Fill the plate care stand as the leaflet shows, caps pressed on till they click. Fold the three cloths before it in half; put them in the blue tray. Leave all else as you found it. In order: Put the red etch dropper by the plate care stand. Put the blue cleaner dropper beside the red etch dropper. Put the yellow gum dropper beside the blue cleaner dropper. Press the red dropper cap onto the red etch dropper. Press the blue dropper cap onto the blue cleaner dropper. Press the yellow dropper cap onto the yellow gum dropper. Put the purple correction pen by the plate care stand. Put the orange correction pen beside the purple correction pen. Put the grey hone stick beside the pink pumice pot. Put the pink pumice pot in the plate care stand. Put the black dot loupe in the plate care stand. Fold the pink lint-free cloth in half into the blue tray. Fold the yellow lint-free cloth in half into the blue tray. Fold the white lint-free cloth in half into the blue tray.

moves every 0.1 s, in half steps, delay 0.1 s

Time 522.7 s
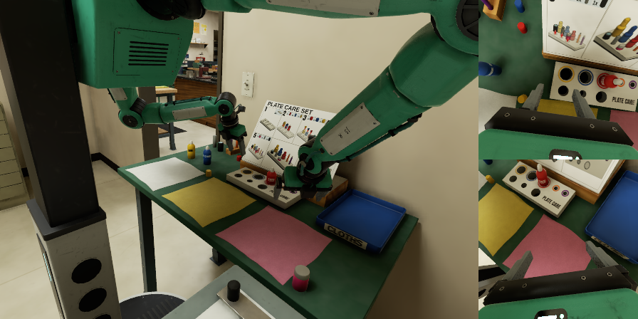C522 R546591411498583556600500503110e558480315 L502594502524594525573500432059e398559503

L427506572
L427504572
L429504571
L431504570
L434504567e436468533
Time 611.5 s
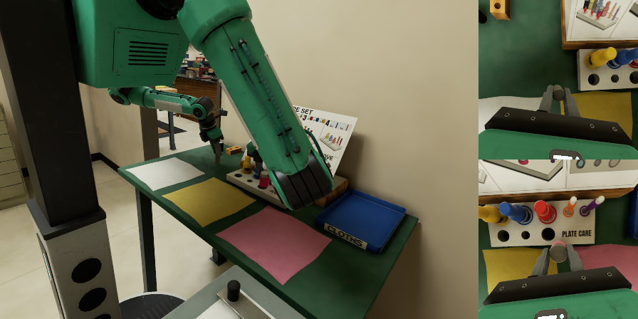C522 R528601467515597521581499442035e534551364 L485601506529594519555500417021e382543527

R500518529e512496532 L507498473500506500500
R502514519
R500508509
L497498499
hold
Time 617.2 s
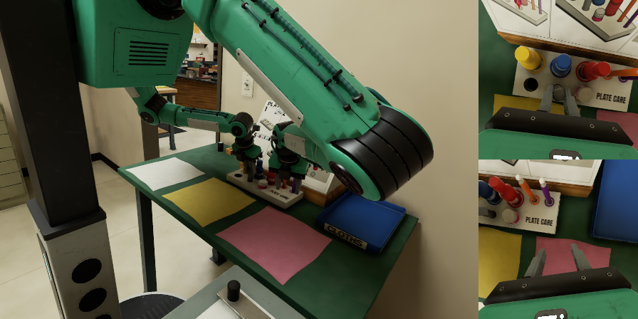C522 R545599436515594531590500457052e546526329 L518608483523594525573500432021e418554503

L496520502
L497518499
L497514499
L497508499
hold
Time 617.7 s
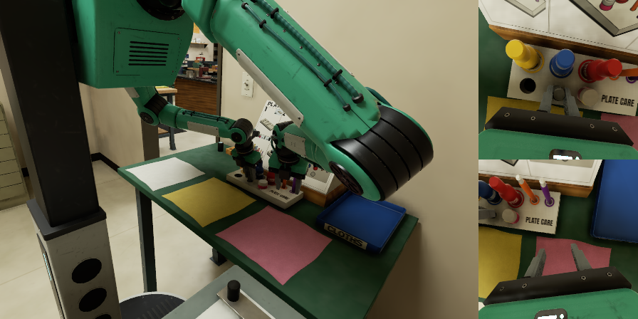C522 R545598436515594531590500457052e546526329 L519613483524594525573500432021e419554503

hold
L496502502
L496500502500500500519
hold
hold
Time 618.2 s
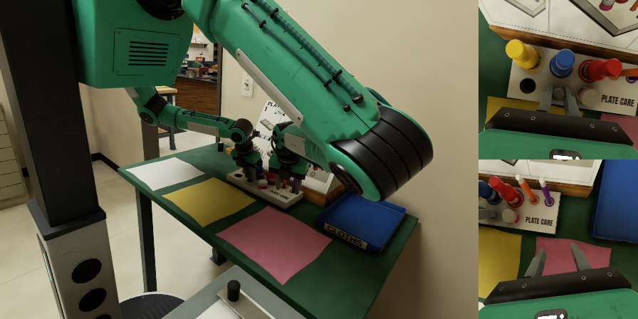C522 R545599436515594531590500457052e546526329 L519614483524594525573500432040e419554503

L497498499
hold
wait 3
L485478491
L473458484
L460446485
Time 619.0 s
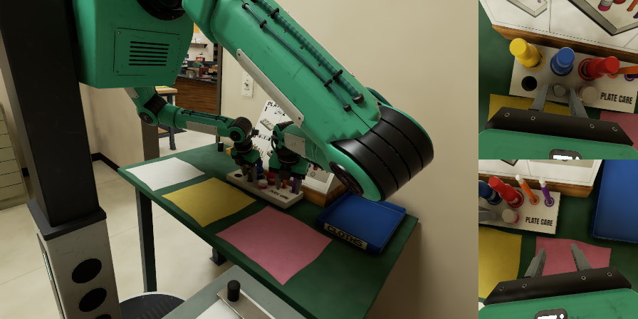C522 R545599436515594531590500457052e546526329 L516609481524594525573500432040e417555503

L447442495500500500504e469498525
L437458526e452492539
L432476554500500500503e436488548
L429488571e428484550
L431492575500500500504e425480549
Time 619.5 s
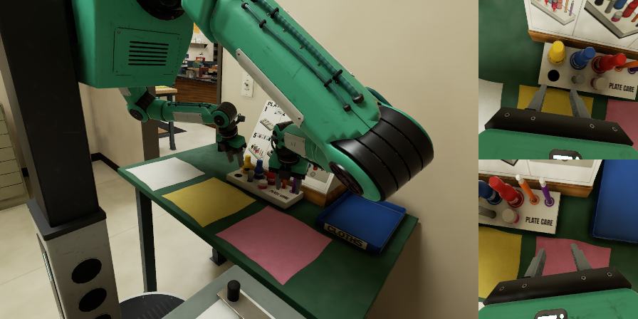C522 R545599436515594531590500457052e546526329 L500600490524594525573500431047e401552514

L431494577e427476548
L437494574e430472544
L445496582e436468542
L454500588e445466540
L467502594
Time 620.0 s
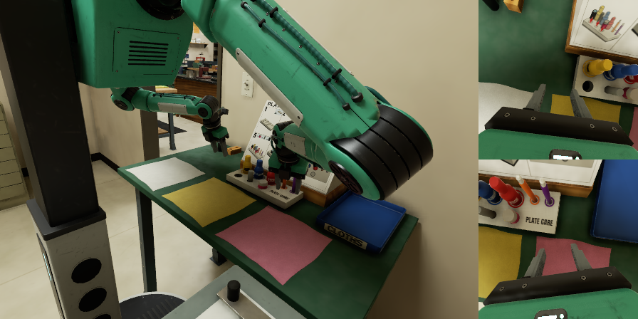C522 R545599436515594531590500457052e546526328 L484599512524594525573500432051e382545526

L475504597
L479504599
L480504597
L481502594
L482504596e485468526
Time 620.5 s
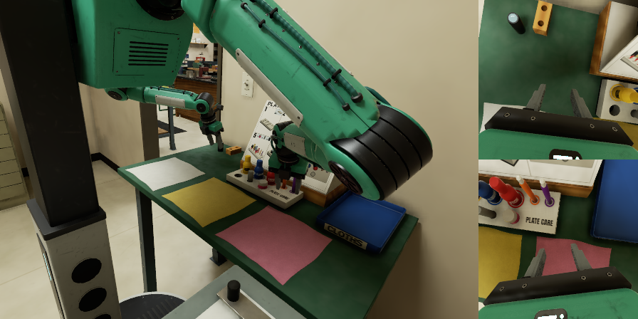C522 R545598436515594531590500457052e546526328 L479601539524594525573500432051e373536533

L482504596
L482504596
L486508596
L491510596
L500514588
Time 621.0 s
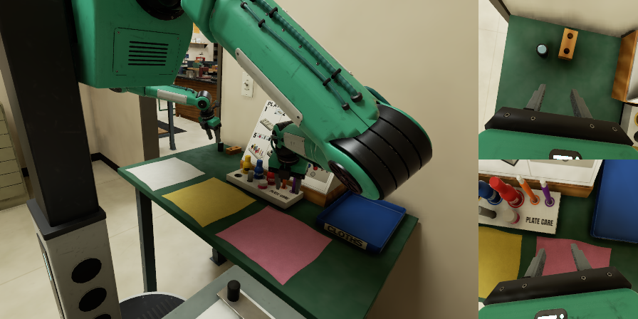C522 R545598436515594531590500457052e546526328 L475603566524594525573500432051e372530538

L507514580
L508514562
L507508545
L504504523
hold
